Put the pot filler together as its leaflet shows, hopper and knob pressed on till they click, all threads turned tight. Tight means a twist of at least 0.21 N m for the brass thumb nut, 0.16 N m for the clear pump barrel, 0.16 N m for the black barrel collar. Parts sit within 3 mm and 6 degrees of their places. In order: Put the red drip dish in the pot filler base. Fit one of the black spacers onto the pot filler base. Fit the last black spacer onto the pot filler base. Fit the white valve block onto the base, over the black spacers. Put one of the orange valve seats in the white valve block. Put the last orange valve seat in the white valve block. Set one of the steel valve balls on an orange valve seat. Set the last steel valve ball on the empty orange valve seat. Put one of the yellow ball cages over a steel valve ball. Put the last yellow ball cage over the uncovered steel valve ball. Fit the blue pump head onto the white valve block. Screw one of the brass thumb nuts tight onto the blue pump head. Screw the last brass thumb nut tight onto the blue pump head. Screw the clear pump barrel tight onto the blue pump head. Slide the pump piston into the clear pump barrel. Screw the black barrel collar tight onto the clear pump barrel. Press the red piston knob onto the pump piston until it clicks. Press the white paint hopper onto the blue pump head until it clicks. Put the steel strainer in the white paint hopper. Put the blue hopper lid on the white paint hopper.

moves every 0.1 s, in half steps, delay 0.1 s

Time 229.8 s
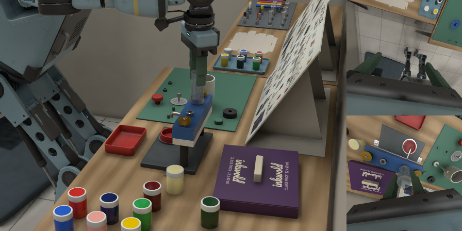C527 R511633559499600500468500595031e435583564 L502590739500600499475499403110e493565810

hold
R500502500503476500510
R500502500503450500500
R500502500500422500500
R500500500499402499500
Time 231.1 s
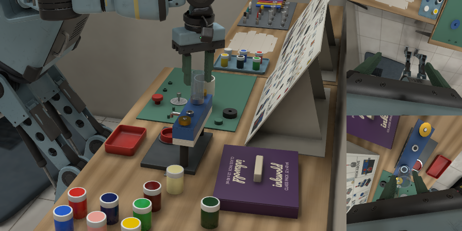C527 R511633559499600501412499452041e435585564 L502590739500600499475499403110e493565810

R500500500500392497500
R500500500499392499500
R500500500499390499500e500500500
R500500500500388500500
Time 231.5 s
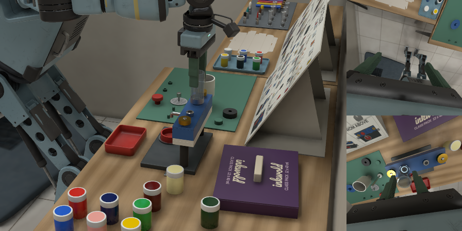C527 R511633559499600501474500403041e435586564 L502590739500600499475499403110e493565810

R500500500501390499500
R500502500501390499500
R501500499499392499500e499498499
R500500500499392499500
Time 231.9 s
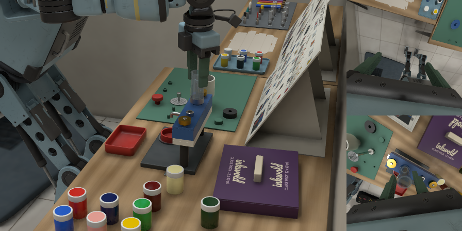C527 R511634559499600501553501416041e435586564 L502590739500600499475499403110e493564810

R500498500500390500500
R499500499500390500500
R500500500501390499500
R500500500501390499500e501496499
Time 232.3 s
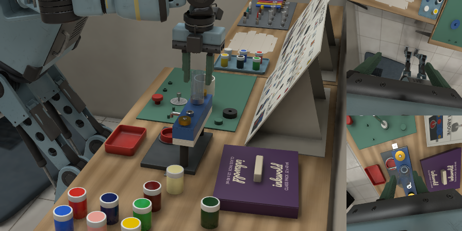C527 R511633559499600501598501480041e435587564 L502590739500600499475499403110e493564810

R500500500499390499500
R500500500499390499500
R500500500499390499500
R500500500500396500500
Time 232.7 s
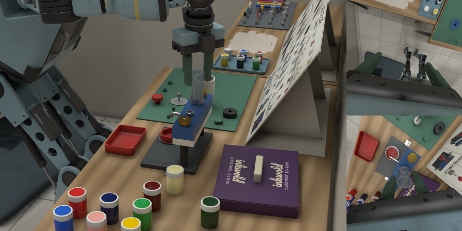C527 R511633559499600501581500558041e435587564 L502590739500600499475499403110e493565810

R500500500500414500500
R500500500500440500486
R500500500500488500500
R500500500500536500500e500494500
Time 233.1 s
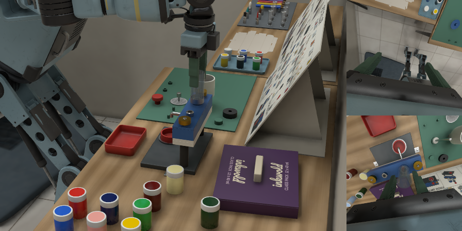C527 R511633559499600501531500595038e435588564 L502590739500600499475499403110e493565810

R500502500500574500492
R500502500500598500500
R500502500501608501500
R500502500501610501504
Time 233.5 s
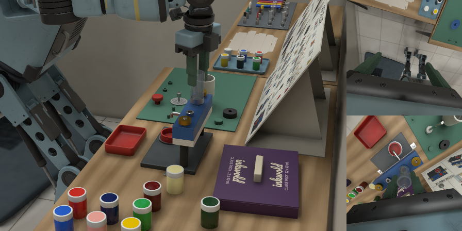C527 R511633559499600501571500571031e435587564 L502590739500600499475499403110e493564810

R500502500501610501500e500494500
R500502500501610501500
R500502500501610501500
R500502500501610501500
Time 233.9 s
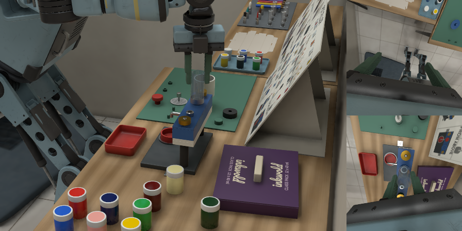C527 R511634559500600500600500497031e435586564 L502590739500600499475499403110e493564810

R500502500501610501500
R500502500501610501500e500494500
R500502500501610501500
R500502500501610501500
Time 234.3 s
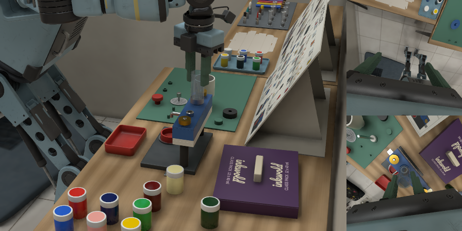C527 R511634559500600500566500425031e435586564 L502590739500600499475499403110e493564810

R500502500501610501500
R499502501503610503500e500496500
R499502501503610503500
R499502501501610501500
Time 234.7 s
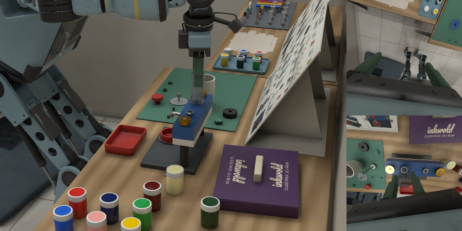C527 R511634559500600500491500400031e435585564 L502590739500600499475499403110e493564810

R499502501503610500500
R499502501503610500500e501494501 Le499500499
R499502501503610500500
R499502501503610500500
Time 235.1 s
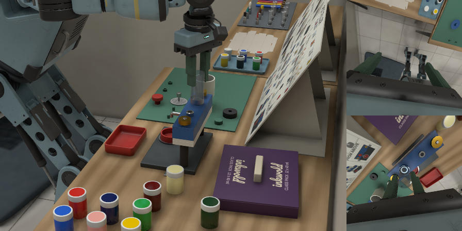C527 R511634559499600500422499438031e435585564 L502590739500600499475499403110e493564810

R499502501503610500500
R499502501503610500500
R500502500503610500500e501494501
R500502500503610500500
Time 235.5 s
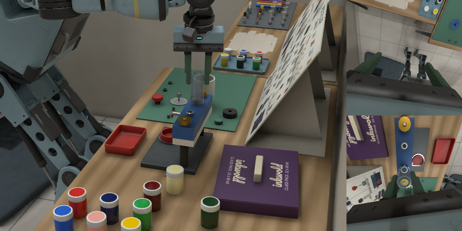C527 R511634559499600500401499514031e435584564 L502590739500600499475499403110e492564810

R500502500501610501500
R500502500501606501500
R499502501503588500500
R500500500503564500500
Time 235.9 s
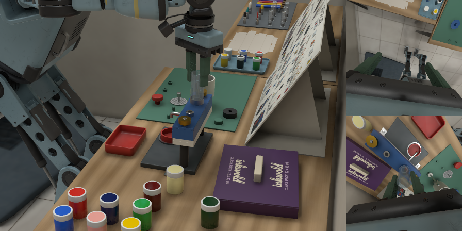C527 R511634559499600500442500581031e435584564 L502590739500600499475499403110e492564810

R500500500501534501500
hold
hold
R500500500501478501510
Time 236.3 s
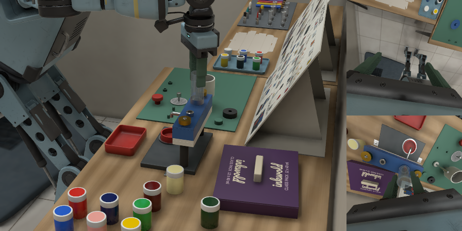C527 R511634559499600500468500595031e435584564 L502590739500600499475499403110e492564810

R500500500501452501500
R500500500501424499500e500496500
R500500503501402499500
R499500501500392500500
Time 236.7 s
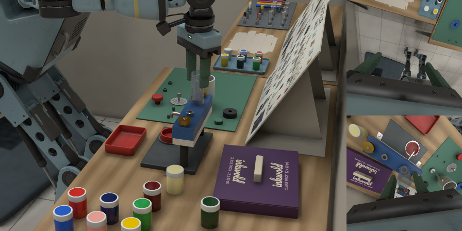C527 R511634559499600501440499580041e435584564 L502590739500600499475499403110e492564810

R500502500499390499500
R501500499500390497500
R500500500499390499500
R500500500499390499500e501498501
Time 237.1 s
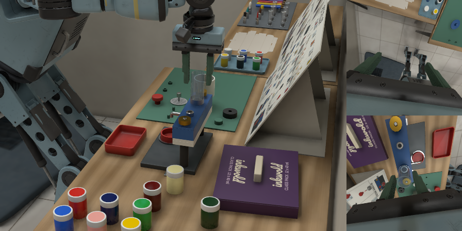C527 R511634559500600501401500512041e435585564 L502590739500600499475499403110e492564810

R500500500500388500500
R500500500500390500500
R500500500499392499500
R500500500499392499500
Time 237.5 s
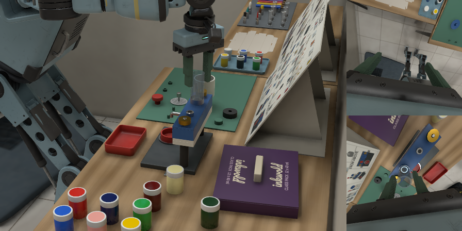C527 R511634559499600501424500435041e435585564 L502590739500600499475499403110e492564810

R500500500500390500500
R500500500501390499500e501500499
R500500500501390499500
R500500500499390499500
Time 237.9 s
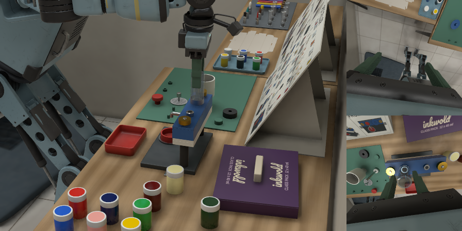C527 R511634559499600501494501400041e435586564 L502590739500600499475499403110e492564810

R500502500499390499500
R500500500500390500500e499498499
R500500500501390499500
R500498500501390499500
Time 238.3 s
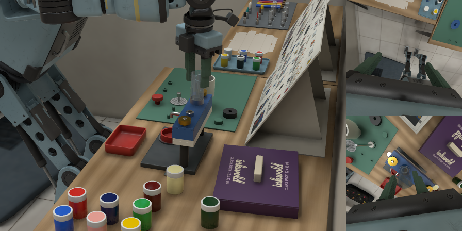C527 R511634559499600501569501427041e435586564 L502590739500600499475499403110e492564810

R499500499499390499500
R500500500499390499500
R500500500500390500500e500498500
R500500500500390500500
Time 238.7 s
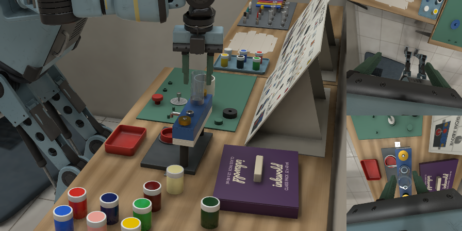C527 R511634559499600501600501500041e435587564 L502590739500600499475499403110e492564810

R500500500499390499500
R500500500500390500500
R500500500500394500500
R500500500501414499500e499494499
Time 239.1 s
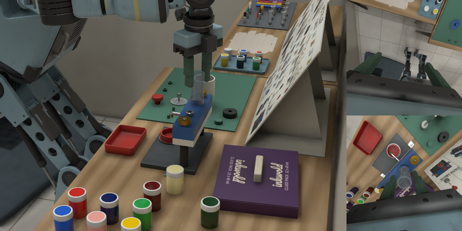C527 R511634559499600501568500573041e435587564 L502590739500600499475499403110e492564810

R500500500500442500485
R500498500500488500500
R500500500500534500500
R500502500500574500500
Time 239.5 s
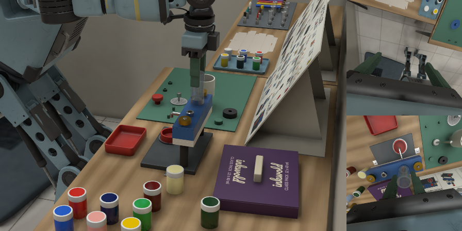C527 R511634559499600501533500594031e435587564 L502590739500600499475499403110e492564810

R500502500500598500500
R500502500501608501494
R500502500501610501500
R500502500501610501500
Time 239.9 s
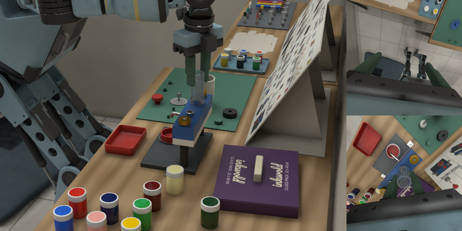C527 R511634559500600501583500555031e435587564 L502590739500600499475499403110e492564810

R500502500501610501500e503494500
R500502500501610501500
R500502500501610501500
R500502500501612501500
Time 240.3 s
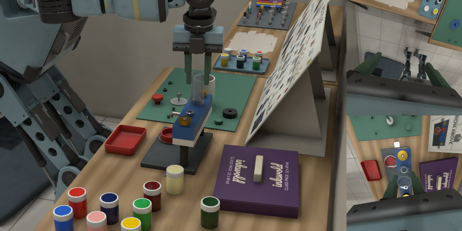C527 R511634559500600500597500477031e435586564 L502590739500600499475499403110e492564810

R500502500503612503500
R500502500503610503500e501494501
R500502500501610501500
R500502500501610501500
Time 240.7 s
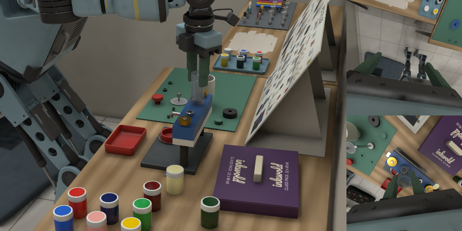C527 R511634559500600500550500413031e435586564 L502590739500600499475499403110e492564810

R499502501503610503500
R499502501504610501500
R499502501504610501500e500494500 Le500502500
R499502501504610501500
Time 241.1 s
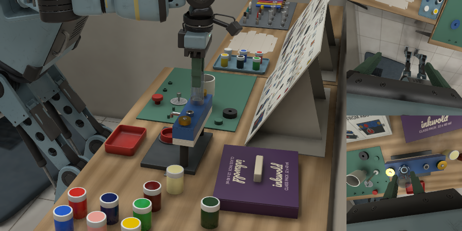C527 R511634559500600500471499404030e435586564 L502590739500600499475499403110e492564810

R499502501501610501500
R499502501501610501500
R499502501504610501500
R499502501504610501500e500492503
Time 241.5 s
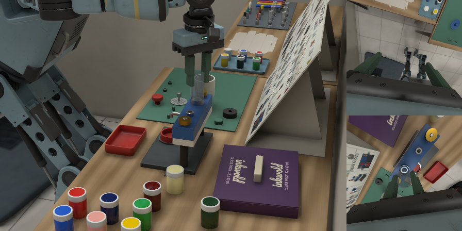C527 R511634559500600500410499456030e435585564 L502590739500600499475499403110e492564810

R499502501503610500500
R500502500503610500500
R500502500503608500500
R500502500501610501500
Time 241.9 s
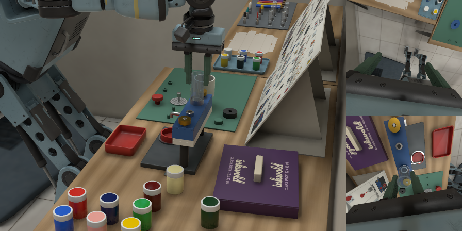C527 R511634559499600500406499534030e435584564 L502590739500600499475499403110e492564810

R500502500501608501500
R500502500503588500500
R500502500503562500500
R500502500503534500500
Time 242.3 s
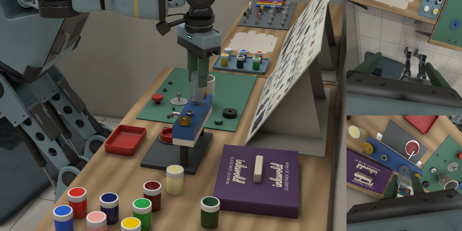C527 R511634559499600500455500589030e435584564 L502590739500600499475499403110e492564810

hold
hold
R500502500503478500511e499494501
R500502500501454499500
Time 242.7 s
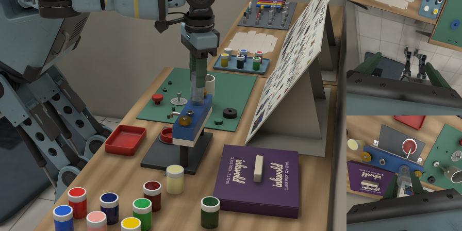C527 R511634559499600500469500595030e435584564 L502590739500600499475499403110e492564810

R500502500501426499500
R500500500500408500500
R500500500500400500500
R501500501500398500500
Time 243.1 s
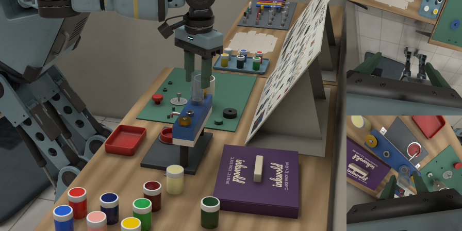C527 R511634559499600500427499569041e435584564 L502590739500600499475499403110e492564810

R501498501501396499500
R500500500500396497500e497496500
R499500499499398499500
R500500500499398499500
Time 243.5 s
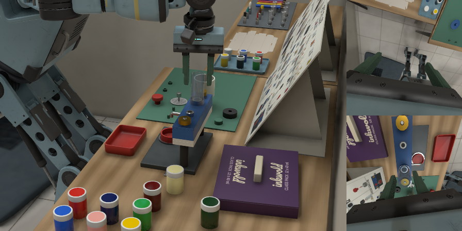C527 R511634559499600501400499499041e435585564 L502590739500600499475499403110e492564810

R501500501500396500500
R500500500500396500500
R500500500500398500500
R500500500500402497500
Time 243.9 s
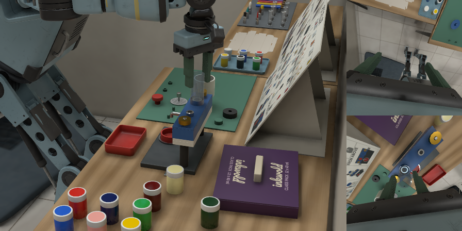C527 R511634559499600501428500430041e435585564 L502590739500600499475499403110e492564810

R500500500500418497500
R500500500500444500477e501498499
R500502500500490500500
R500500500500534500500
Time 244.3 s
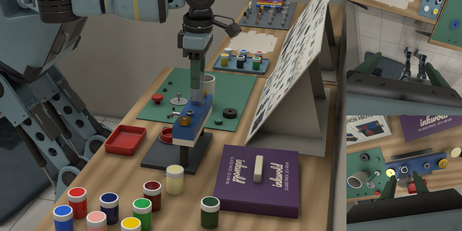C527 R511634559499600501479501402040e435586564 L502590739500600499475499403110e492564810

R500500500500572500500
R500500500501596501500
R500500500501604501500e501492501 Le499500501
R499500501501606501500
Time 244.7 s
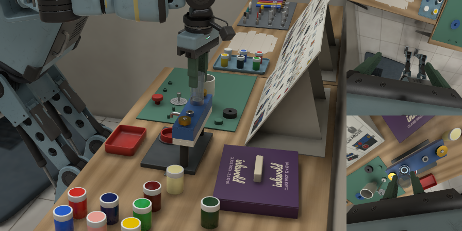C527 R511634559499600501439500421030e435586564 L502590739500600499475499403110e492564810

R499500501501606501500
R499500501501606501500
R499500501501606501500
R499500501503602503500e503494503
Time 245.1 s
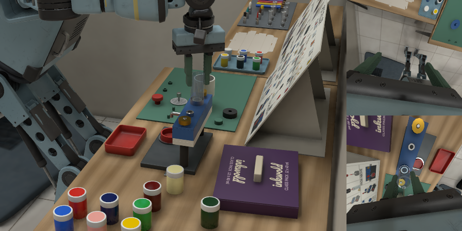C527 R511634559500600500401500487030e435585564 L502590739500600499475499403110e492564810

R499500501503584503500
R499500501501562501500
R499500501501534501500
hold
